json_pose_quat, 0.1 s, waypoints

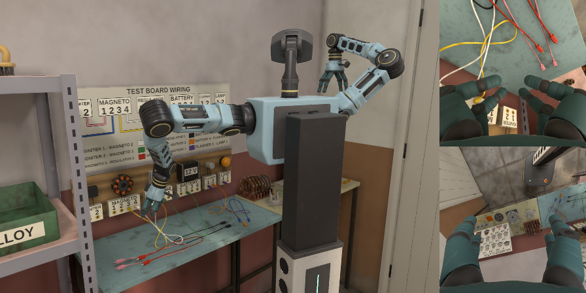R 265 -392 625, 0 0 -100, 0 100 0, 112, tips 19 -66 131, 19 66 131, -19 66 131, -19 -66 131. L 259 506 150, 17 31 -94, -88 48 0, 29, tips 19 23 109, 19 -23 109, -19 -18 132, -19 18 131. Base. Camera -946 686 692, 90 -37 -22, -38 -93 -1
{"right": {"position": [0.265, -0.392, 0.625], "rotation": [0.001, 0.000, -1.000, 0.000], "gripper": 0.112, "thumb": [0.019, -0.066, 0.131], "index": [0.019, 0.066, 0.131], "middle": [-0.019, 0.066, 0.131], "ring": [-0.019, -0.066, 0.131]}, "left": {"position": [0.259, 0.506, 0.150], "rotation": [0.154, -0.501, 0.847, 0.090], "gripper": 0.029, "thumb": [0.019, 0.023, 0.109], "index": [0.019, -0.023, 0.109], "middle": [-0.019, -0.018, 0.132], "ring": [-0.019, 0.018, 0.131]}, "base": [0.000, 0.000, 0.000]}

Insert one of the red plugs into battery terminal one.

{"right": {"position": [0.266, -0.392, 0.625], "rotation": [0.001, 0.000, -1.000, -0.001]}, "left": {"position": [0.221, 0.507, 0.141], "rotation": [0.135, -0.640, 0.747, 0.115], "gripper": 0.030, "index": [0.019, -0.024, 0.109], "ring": [-0.019, 0.018, 0.132]}}
